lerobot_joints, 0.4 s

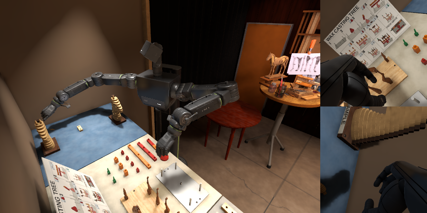R joints 83 81 -95 69 90 -24 -54, 560 -650 117, 33 -60 -73, 88 48 0, 15, tips 14 20 91, 14 59 92, 5 36 63, -8 34 56, -18 33 50. L joints -30 113 29 114 97 -43 16, 501 299 203, 0 0 -100, -92 38 0, 15, tips 13 -20 104, 12 -59 105, 5 -36 62, -8 -34 55, -18 -33 50. Torso joints 711. Base. Camera 985 579 789, -74 -45 -51, -51 86 -2
{"right_j1.pos": 83.2, "right_j2.pos": 81.1, "right_j3.pos": -94.6, "right_j4.pos": 69.1, "right_j5.pos": 90.1, "right_j6.pos": -24.4, "right_j7.pos": -53.8, "right_grip.pos": 19, "right_thumb_x.pos": 14.2, "right_thumb_y.pos": 19.8, "right_thumb_z.pos": 90.7, "right_index_x.pos": 14.3, "right_index_y.pos": 58.9, "right_index_z.pos": 91.8, "right_middle_x.pos": 5.3, "right_middle_y.pos": 36.4, "right_middle_z.pos": 62.6, "right_ring_x.pos": -8.2, "right_ring_y.pos": 33.8, "right_ring_z.pos": 56.0, "right_little_x.pos": -17.8, "right_little_y.pos": 32.8, "right_little_z.pos": 50.4, "left_j1.pos": -29.9, "left_j2.pos": 113.4, "left_j3.pos": 28.9, "left_j4.pos": 113.9, "left_j5.pos": 97.3, "left_j6.pos": -42.9, "left_j7.pos": 16.4, "left_grip.pos": 19, "left_thumb_x.pos": 12.9, "left_thumb_y.pos": -19.7, "left_thumb_z.pos": 104.2, "left_index_x.pos": 12.4, "left_index_y.pos": -58.9, "left_index_z.pos": 105.2, "left_middle_x.pos": 5.4, "left_middle_y.pos": -36.2, "left_middle_z.pos": 62.2, "left_ring_x.pos": -8.2, "left_ring_y.pos": -33.6, "left_ring_z.pos": 55.2, "left_little_x.pos": -18.0, "left_little_y.pos": -33.1, "left_little_z.pos": 49.7, "t1.pos": 711.5, "forward.pos": 0.0, "left.pos": 0.0, "turn_left.pos": 0.0}

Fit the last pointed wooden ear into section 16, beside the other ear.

{"right_j1.pos": 73.2, "right_j2.pos": 76.5, "right_j3.pos": -95.1, "right_j4.pos": 61.2, "right_j5.pos": 102.3, "right_j6.pos": -13.7, "right_j7.pos": -64.6, "right_grip.pos": 19, "right_thumb_x.pos": 14.2, "right_thumb_y.pos": 19.6, "right_thumb_z.pos": 90.8, "right_index_x.pos": 14.5, "right_index_y.pos": 58.9, "right_index_z.pos": 91.8, "right_middle_x.pos": 5.3, "right_middle_y.pos": 36.4, "right_middle_z.pos": 62.7, "right_ring_x.pos": -8.2, "right_ring_y.pos": 33.8, "right_ring_z.pos": 56.1, "right_little_x.pos": -17.7, "right_little_y.pos": 32.8, "right_little_z.pos": 50.5, "left_j1.pos": -29.8, "left_j2.pos": 113.3, "left_j3.pos": 28.9, "left_j4.pos": 114.0, "left_j5.pos": 97.3, "left_j6.pos": -43.0, "left_j7.pos": 16.3, "left_grip.pos": 19, "left_thumb_x.pos": 12.9, "left_thumb_y.pos": -19.3, "left_thumb_z.pos": 104.1, "left_index_x.pos": 12.3, "left_index_y.pos": -59.0, "left_index_z.pos": 105.2, "left_middle_x.pos": 5.4, "left_middle_y.pos": -36.4, "left_middle_z.pos": 61.6, "left_ring_x.pos": -8.3, "left_ring_y.pos": -33.6, "left_ring_z.pos": 54.5, "left_little_x.pos": -17.8, "left_little_y.pos": -33.2, "left_little_z.pos": 49.2, "t1.pos": 711.6, "forward.pos": 0.0, "left.pos": 0.0, "turn_left.pos": 0.0}
